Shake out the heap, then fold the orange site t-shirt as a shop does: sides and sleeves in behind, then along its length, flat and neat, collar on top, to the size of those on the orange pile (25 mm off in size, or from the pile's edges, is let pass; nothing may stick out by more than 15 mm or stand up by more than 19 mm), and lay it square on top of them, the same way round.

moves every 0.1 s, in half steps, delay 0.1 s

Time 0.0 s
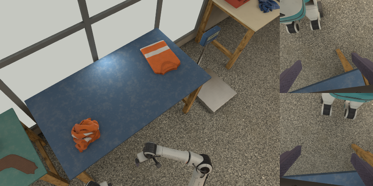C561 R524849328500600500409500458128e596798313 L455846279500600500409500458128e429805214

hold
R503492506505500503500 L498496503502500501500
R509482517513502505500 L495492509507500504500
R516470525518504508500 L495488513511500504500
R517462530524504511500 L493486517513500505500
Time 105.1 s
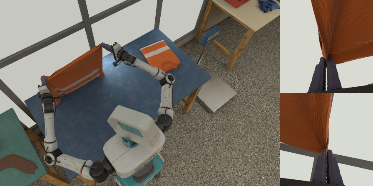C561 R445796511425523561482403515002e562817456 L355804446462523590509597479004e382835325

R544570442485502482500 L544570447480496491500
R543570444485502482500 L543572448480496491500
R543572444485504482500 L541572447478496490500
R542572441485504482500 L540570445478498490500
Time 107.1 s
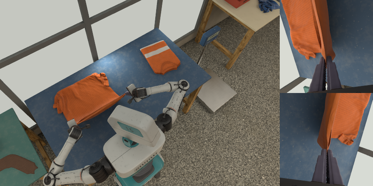C561 R487864457460581542444442559002e585823449 L395871394471581551541559430004e383846298

hold
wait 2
L499500502
hold
hold
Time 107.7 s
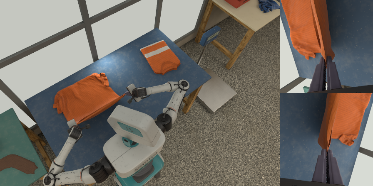C561 R487864457460581542444442559002e585823448 L395871394471581551541559430004e383846299

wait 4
R503506495499500497500 L503508495497500498500
R507514488496500495500 L506514490495500497500
R509520484494502494500 L508518486494498494500
R512522484494502494500 L509520484492498493500
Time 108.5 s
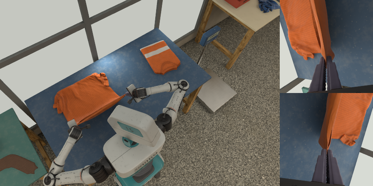C561 R487866455461583541443444560002e584824449 L396873393472583549542556429004e384847298

R512524484494502494500 L509524484491498495500
R513526482492502493500 L510524483491498495500
R513528480492502493500 L513524482491498495500
R513528480492502493500 L511526481491498495500
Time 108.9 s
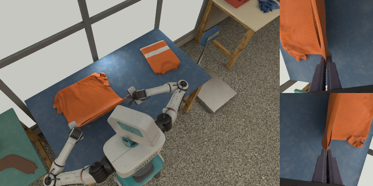C561 R490871451466586537442450564002e584825449 L398878389474586543545550426004e384848298

R514530478491502492500 L512528479490498494500
R515532477491502491500 L513528477491496492500
R516532475491502491500 L514530478491496492500
R516532475491502492500 L515532477488498493500
